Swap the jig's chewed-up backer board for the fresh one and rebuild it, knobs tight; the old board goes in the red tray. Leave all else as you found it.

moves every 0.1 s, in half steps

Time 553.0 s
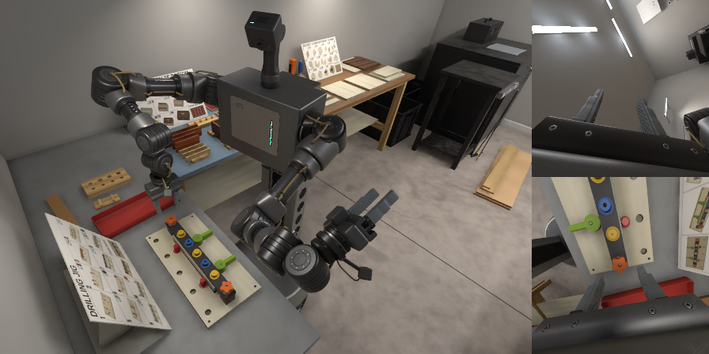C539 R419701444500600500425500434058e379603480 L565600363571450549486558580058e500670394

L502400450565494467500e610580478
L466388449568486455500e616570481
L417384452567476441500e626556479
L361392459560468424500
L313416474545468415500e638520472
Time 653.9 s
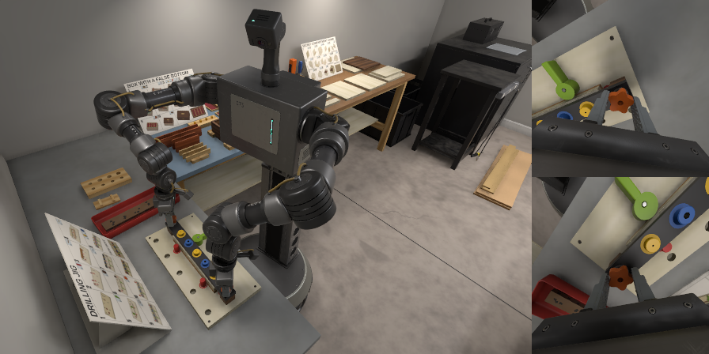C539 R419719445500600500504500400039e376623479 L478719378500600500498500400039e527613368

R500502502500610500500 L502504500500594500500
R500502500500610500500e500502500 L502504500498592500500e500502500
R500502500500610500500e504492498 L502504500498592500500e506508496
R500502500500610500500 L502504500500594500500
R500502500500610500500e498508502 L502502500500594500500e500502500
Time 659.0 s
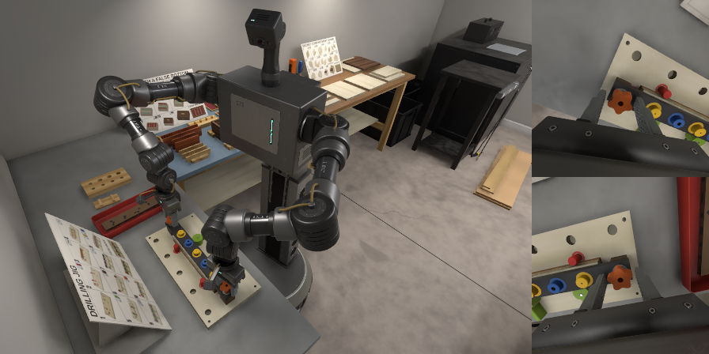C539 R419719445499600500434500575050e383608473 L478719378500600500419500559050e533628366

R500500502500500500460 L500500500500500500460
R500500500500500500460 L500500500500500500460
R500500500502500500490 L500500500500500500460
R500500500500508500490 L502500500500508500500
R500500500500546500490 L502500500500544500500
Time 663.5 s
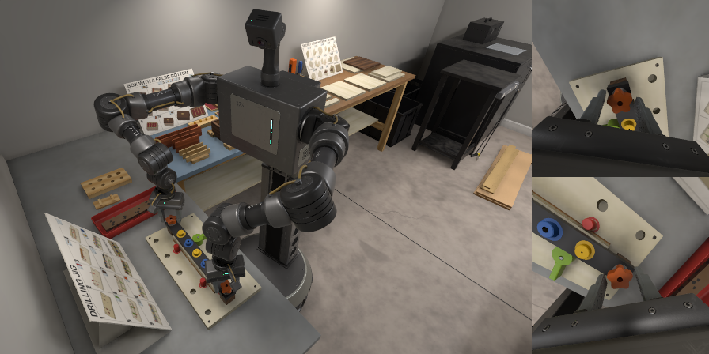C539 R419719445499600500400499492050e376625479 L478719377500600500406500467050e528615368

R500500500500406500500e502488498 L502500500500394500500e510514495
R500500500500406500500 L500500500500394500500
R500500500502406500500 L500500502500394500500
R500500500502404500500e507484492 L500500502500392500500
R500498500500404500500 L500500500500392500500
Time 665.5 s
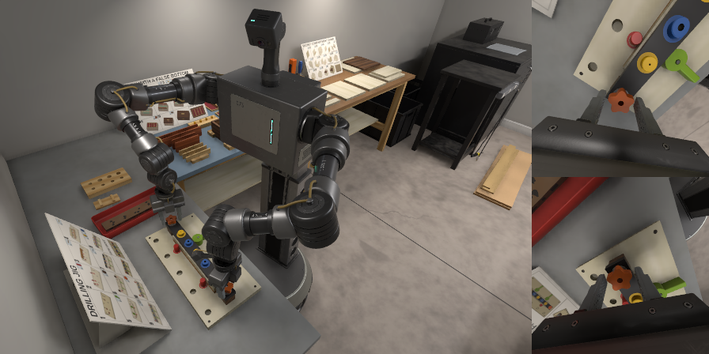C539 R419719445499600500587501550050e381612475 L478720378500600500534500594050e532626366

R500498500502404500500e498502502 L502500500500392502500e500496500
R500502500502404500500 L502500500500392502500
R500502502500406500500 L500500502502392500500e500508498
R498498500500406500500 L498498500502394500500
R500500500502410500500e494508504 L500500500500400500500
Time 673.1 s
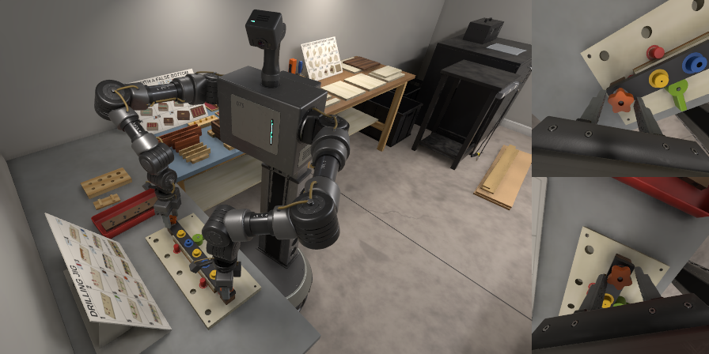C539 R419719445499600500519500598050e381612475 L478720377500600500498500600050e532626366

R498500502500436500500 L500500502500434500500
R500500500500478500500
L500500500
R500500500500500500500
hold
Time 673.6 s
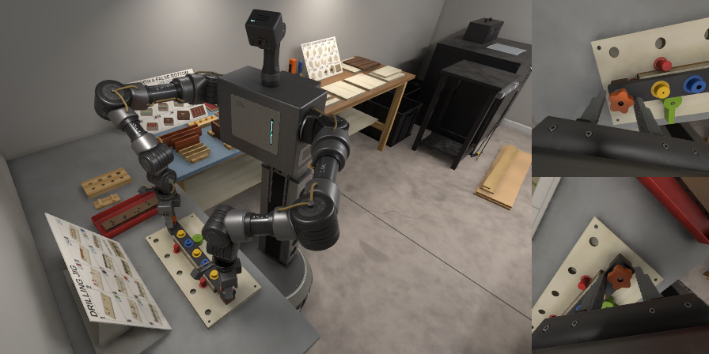C539 R419719445499600500490500600050e381612475 L478720378500600500469500595050e533627366

R500500502500500500460 L500500500500500500460
R500500500500500500460 L500500500500500500460
R500500500500500500460 L500500500500500500460
R500500500500500500490 L500500500500500500460
R500500500500500500490 L502498500500500500490
R500500500500500500490 L502498500500500500490
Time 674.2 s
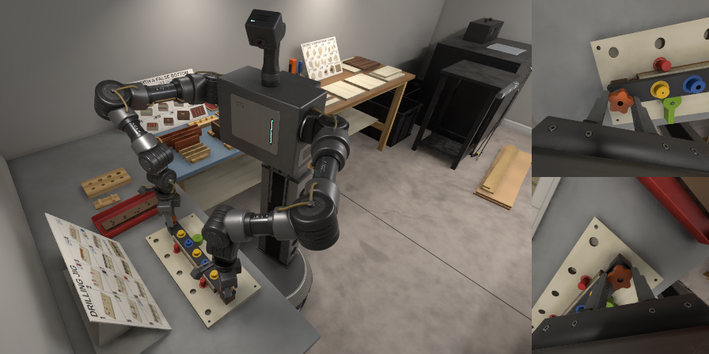C539 R419719445500600500490500600039e381612475 L478720378500600500469500595039e533627366

R500500500500508500500 L502498500500508500490
R500500500500546500500 L500500500500546500500
R500500500500588500500 L500500500500588500500e492480499
R500500500500608500500 L500500500500608500500
R500500500500612500500 L502500500498610500500
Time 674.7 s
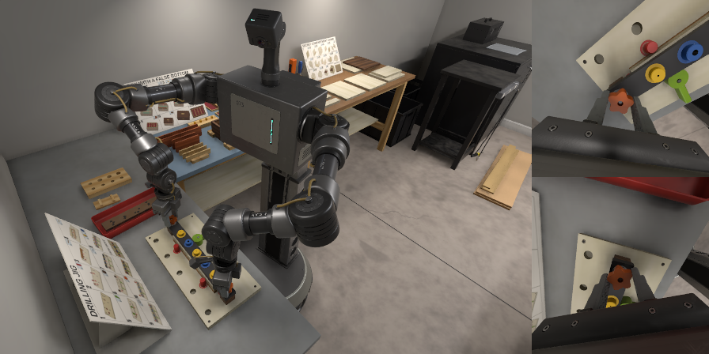C539 R419720445500600500543500590039e380615476 L478720378500600500523500597039e532624366

R500500500500612500500e491512507 L502500500498610500500
R500500500500612500500 L502500500500612500500
R500500500500612500500 L502500500498614500500e494476502
R500500500498612500500 L500500500498612500500
R500500500498610500500 L500500500500610500500
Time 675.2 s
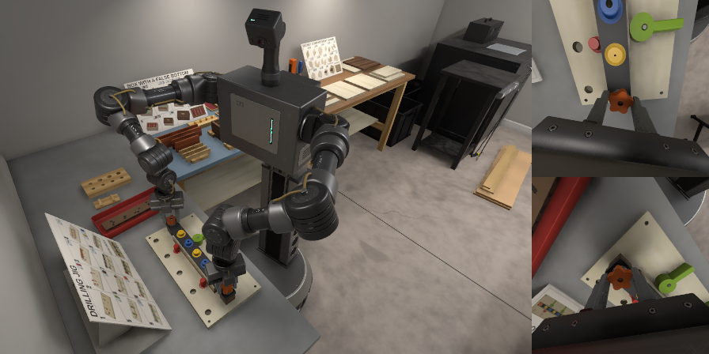C539 R419720445500600500600500507039e378619477 L478720378500600500596500529039e530619367

R500500500500612500500e498510504 L500500500500612500500e492478503
R500500500500612500500 L500500500500612500500
R500500500500610500500 L500500500500610500500
R500500500500612500500 L500500500500612500500
R500500500500612500500e498510502 L500500500500612500500e500496500
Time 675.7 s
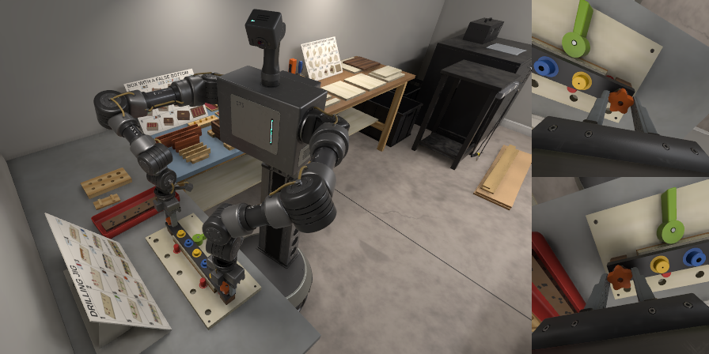C539 R419720445500600500565500424039e377623479 L478720378500600500580500440039e527614368

R500500500500612500500 L500500500500612502500
R500500500500612500500 L500500500500612502500e498496502
R500500500500612500500 L500500500500612500500e500498500
R500500502500612502500e502494496 L500500500500612500500
R500500502500612502500e504486496 L500500500500612500500e502504498
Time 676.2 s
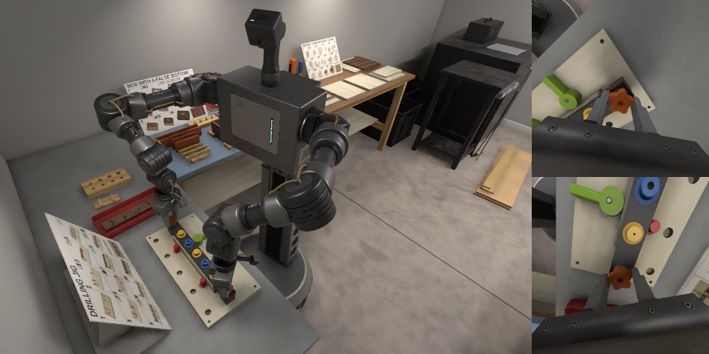C539 R419720445500600500456500410039e376625479 L478720378500600500477500403039e527613368

R500500502500612500500 L500500500500612500500
R500500502500610500500 L500500500498610500500e504502498
R500500502500610500500e498504500 L500500500498610500500
R500500502500612500500e504486496 L500500500500612500500e496496502
R500500502500604502500 L500500500500606500500
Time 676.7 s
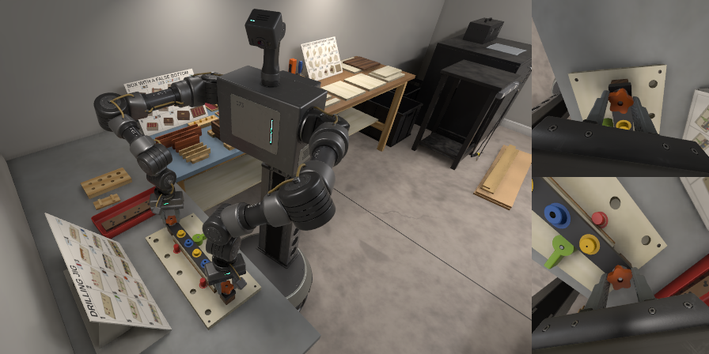C539 R419720445500600500400500493039e376624479 L478720378500600500404500471039e526613368

R500500502500566502500 L500500500500566500500
hold
L500498500500504500500
hold
R500500502500500502500
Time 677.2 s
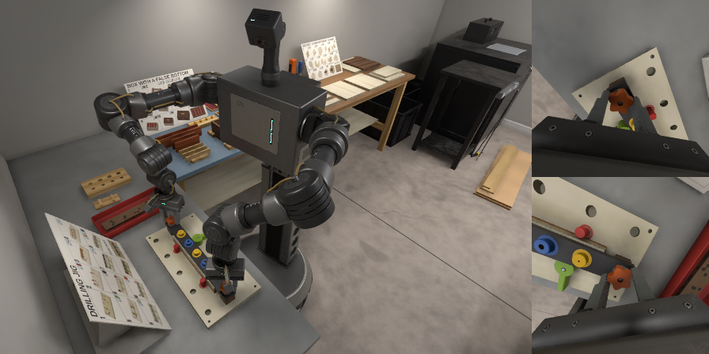C539 R419720445500600500402500522039e376625479 L478720378500600500400500500039e526612369

hold
hold
R500500502500500502511 L500498500500500500511
hold
hold
hold
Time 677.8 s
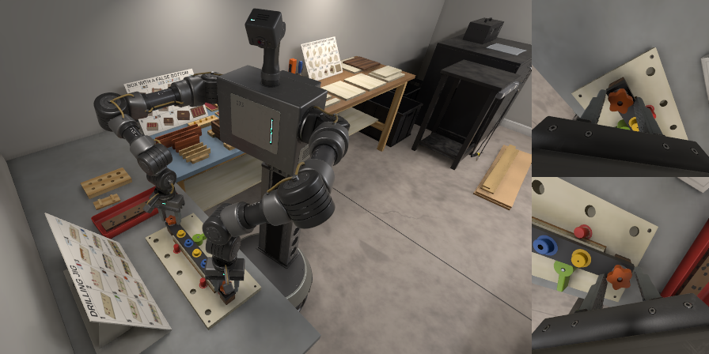C539 R419720445500600500403500522050e376625479 L478720377500600500400500500050e526612369

R500500500500490500500 L502500500500492500500
R500500498500452500500e502488496 L502502500500452500500
R500500498500412500500 L500502500500412500500e510512495
R502498500500392500500 L500500500500392502500
R500498500500390500500 L500498500500390500500
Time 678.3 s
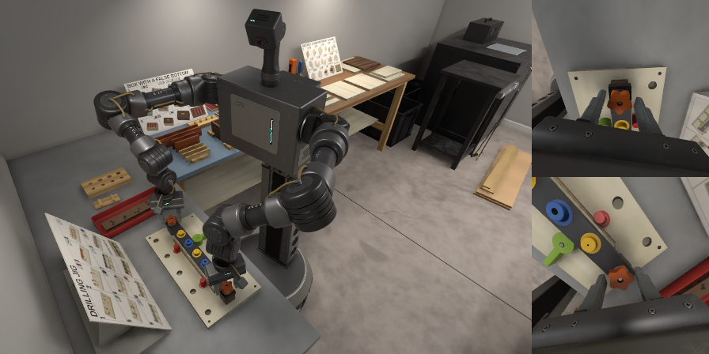C539 R419720445500600500405500468050e377622478 L478720377500600500415500448050e528615368

R500500502500390500500 L500500502500390500500
R500500500500390500500e504480494 L500500500500390500500
R500500500500388500500 L500500500500388500500
R500498500500390500500 L500500500500388500500
R500500502502388500500 L502502502500388500500e508516497
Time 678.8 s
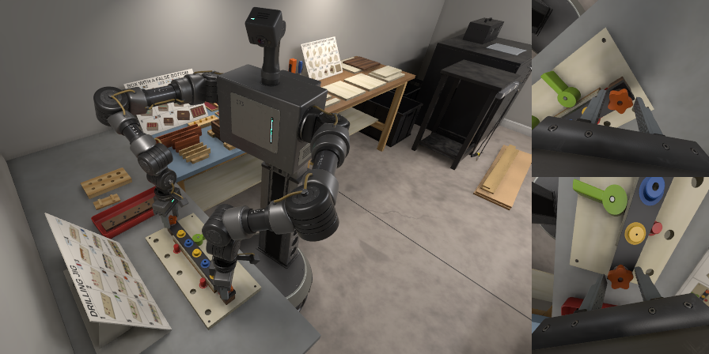C539 R419720445500600500480500402050e378619477 L478720378500600500503500400050e530621367

R500500500500388500500 L500500500500390500500
R500500500500390500500e509482493 L500498500500390500500
R500498500500388500500 L500500500500388500500
R502500500500388500500 L500500500500390500500
R500500500500388500500 L500500500500388500500
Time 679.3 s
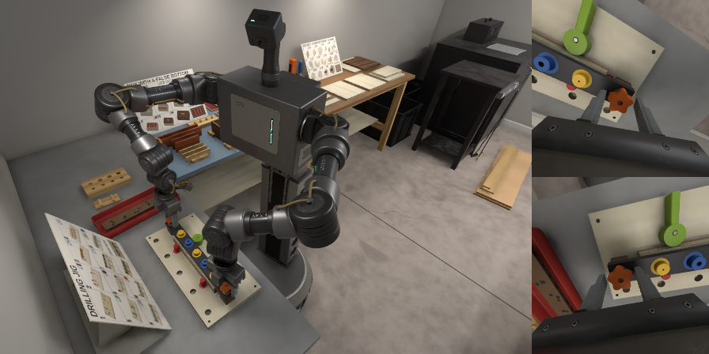C539 R419720445500600500568500427050e380615476 L478720377500600500582500443050e532626366

R498500500500390500500e509482493 L500500500500388500500e502502498
R500498500500390500500 L500500502500388500500e496494500
R502498500500388500500e502496498 L500498502500390500500
R500500502500388500500 L500500500500390500500e498502500
R498500500500390500500e498500502 L500500500500388500500e498494500
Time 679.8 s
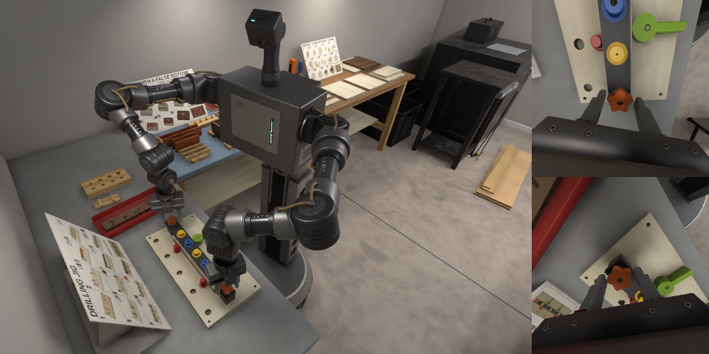C539 R419720445500600500597500522050e381612475 L478720378500600500590500543050e533627366

R500500500500388500500 L500500500500388500500
R500500500502388500500e496508502 L500500500500390500500e502500498
R500500500502388500500 L500500500500388500500e500494502
R500500500500390500500 L500500500500388500500
R500500500500396500500e502496498 L500500502500396500500e502504500
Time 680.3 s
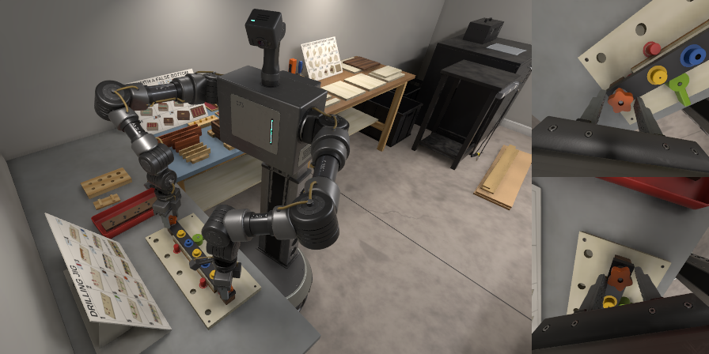C539 R419720445499600500519500598050e381612474 L478720377500600499497501600050e532627366

R500500500500436500500 L500500502500436502500
R500500502500478500500 L500498500500478500500
L500500500
hold
R500500500500500500460 L500500500500500500460
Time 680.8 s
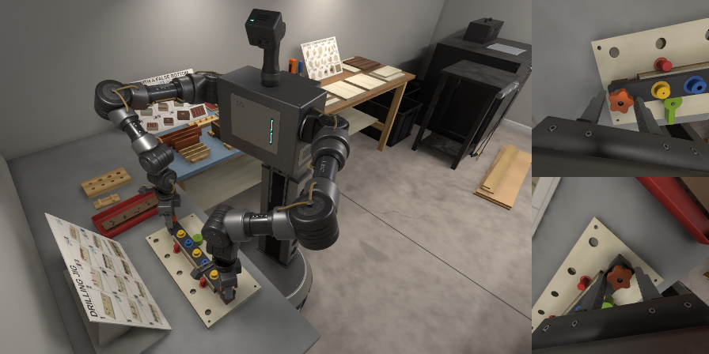C539 R419720445499600500490500600050e381612474 L478720378500600500469501595050e532627366

R502500500500500500460 L500500500500500502460
R502500500500500500460 L500500500500500502460
R500498500500500500460 L502500502500500500460
R500498500500500500490 L502500500500500500490
R500498500500500500490 L502500500500500500490
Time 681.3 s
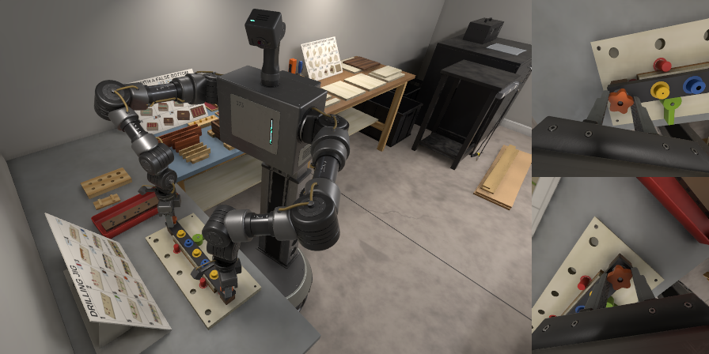C539 R419720445499600500490500600039e381612474 L478720378499600500469500595039e533627366

R500498500500508500490e500494500 L502500500500508498490
R500500500500544500500 L502500500500544498500e492486501
R500500500500580500500 L502500500500584500500
R500500500500598500500 L502500500500604500500
R500500500500600500500 L502500500500606498500
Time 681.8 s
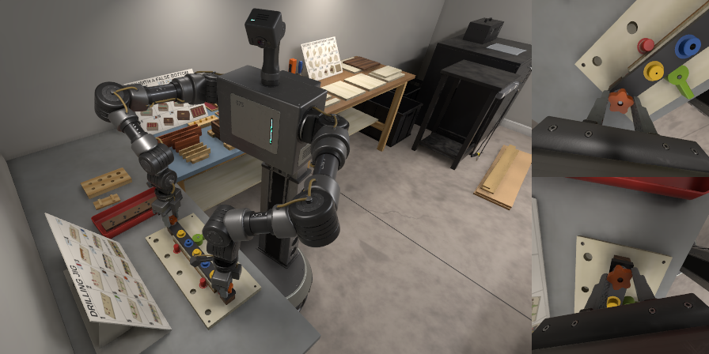C539 R419720445499600500548500588039e380614475 L478720378499600500530500595039e532624366

R500500500500600500500e491508507 L502500500498606498500e488478501
R500500500498602500500 L502500500498606500500
R500500502498602500500 L502500498498606500500
R500500502498602500500 L502500498498606500500e492476503
R500500502500602500500 L502500498498606500500
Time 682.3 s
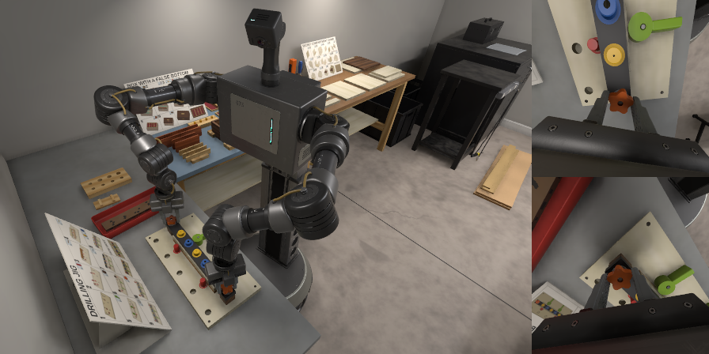C539 R419720445500600500599500512039e379618476 L478720378500600500596500527039e530619367

R500500502500600500500e494508506 L502500498498606500500
R500500502500600500500 L500500498498604500500
R500500502500602500500 L500500498498604500500
R500500502500600500500 L500500498498604500500
R500500502500600500500e498508504 L500500498498606502500e498494502
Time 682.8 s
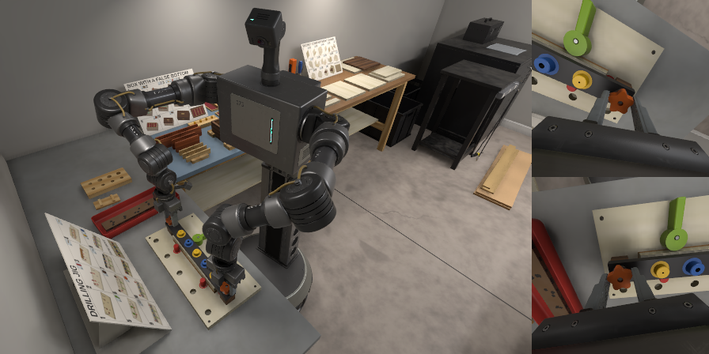C539 R419720445500600500574500433039e377621478 L478720378500600501582500443039e527615368

R500500502500602500500 L500500498498608502500
R500500502500602500500 L500500500498606500500e500496500
R500500502500600500500 L500500500498604500500e502506498
R500500502500600502500 L500500500498604500500
R500500502500602502500 L500500500498606500500e500500500
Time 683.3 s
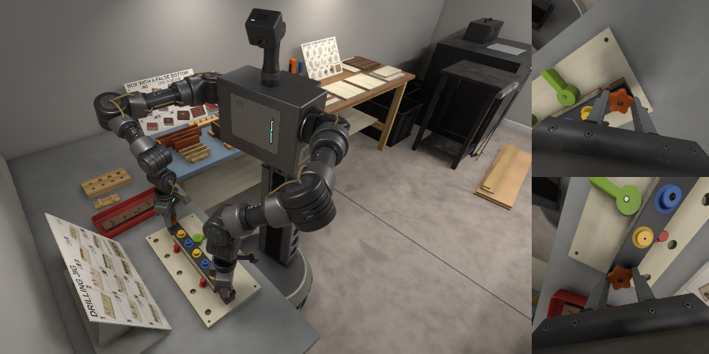C539 R419720445500600500479500402039e376624479 L478720378500600500487500401039e527614368

R500500500498602500500 L500500500498606500500
R500500500498602500500e500494500 L500500500498608500500e500498500
R500500500498600500500e505482492 L500500500498606500500e504502498
R500500500500602502500 L500500500500606502500
R500500500500596502500 L500500500500600502500
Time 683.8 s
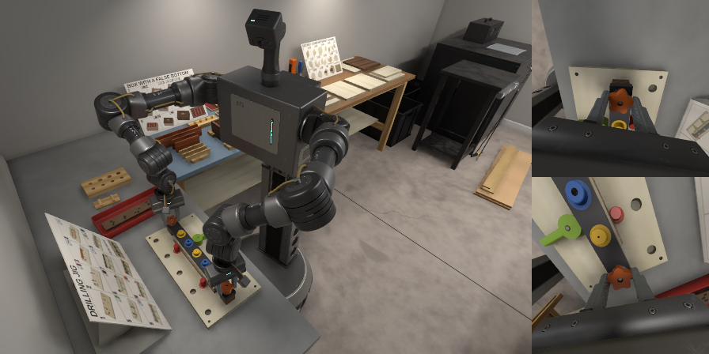C539 R419720445500600501409500459039e376624479 L478720378500600500410500457039e527614368

R500500500498560500500 L500500500498562500500
R500500500498522500500 L500500500498524500500
hold
hold
R500500500500504500531 L500500500500502500531
hold
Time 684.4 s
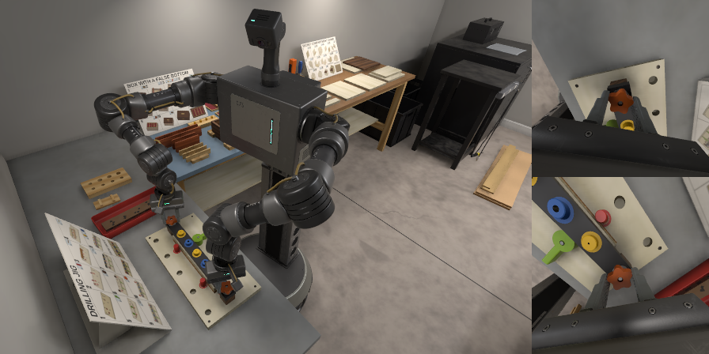C539 R419720445500600500403500475039e376626479 L478720378500600500404500473039e526613369

hold
hold
hold
hold
R500496500 L500496502
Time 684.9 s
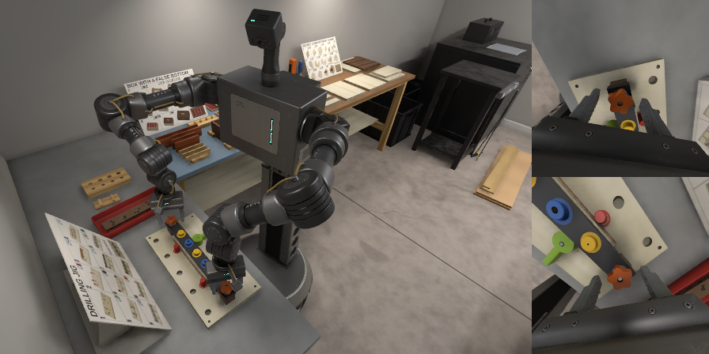C539 R419720445500600500403500477070e376626479 L478720377500600500403500474070e526613369

R500476500 L500476502
R500454500e506444496 L502454500
R502432506e504418502 L506432498
R503420512e501424512 L512422499
R502422528 L526422498
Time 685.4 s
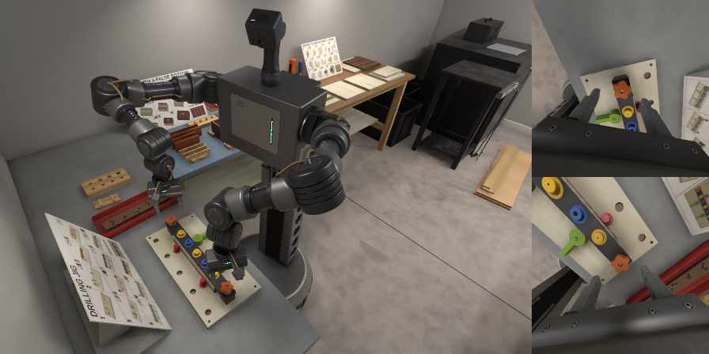C539 R419704447500600499403500477070e376611481 L480705377500600499403500474070e530603369

R499436542 L540434497
R497452540 L540452495
R500470532e496464522 L531470494502500500500
R501486518e505470508 L516486495
Re504486502
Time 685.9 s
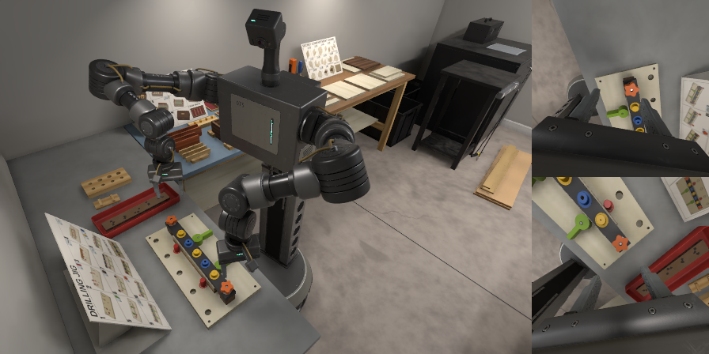C539 R419695455500600500403500477070e374601488 L488695376500600500403500474070e541595369

hold
hold
L500500502
hold
hold
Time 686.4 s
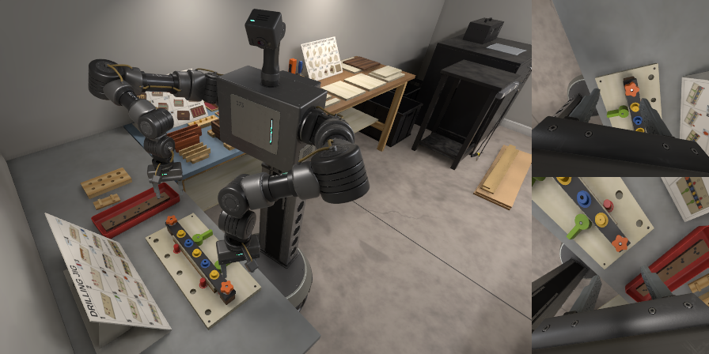C539 R419695455500600500403500477070e374600488 L488695376500600500403500474070e541595369

L502500502
hold
L500498500
hold
hold
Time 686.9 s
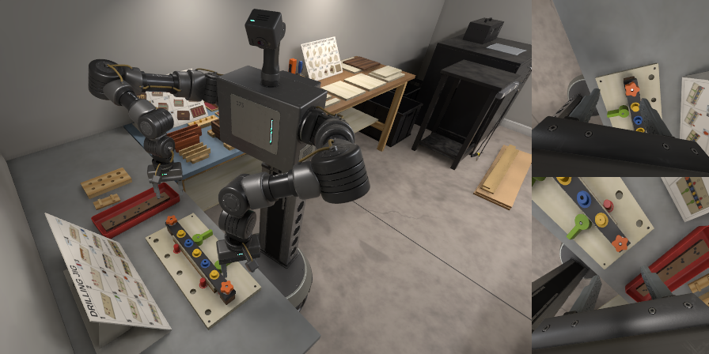C539 R419695455500600500403500477070e374600488 L488695376500600500403500474070e541595369

hold
hold
hold
hold
hold
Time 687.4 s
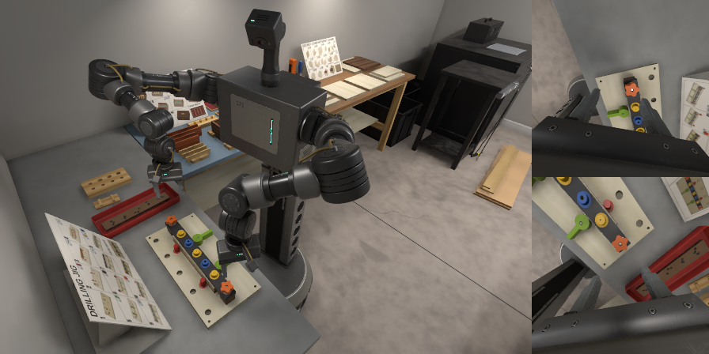C539 R419695455500600500403500477070e374600488 L488695376500600500403500474070e541595369

hold
hold
hold
hold
hold
